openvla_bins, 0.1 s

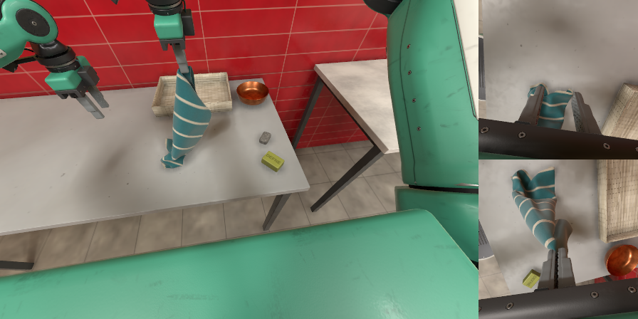R -145 -244 433, -3 44 90, -16 -89 43, 2. L -406 -148 485, 0 57 82, -17 -81 56, 40. Base. Head -9 54. Camera 550, 0 -58 -82

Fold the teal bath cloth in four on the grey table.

136 131 135 126 129 127 0 135 128 131 128 128 128 93 128 128 128 128 128
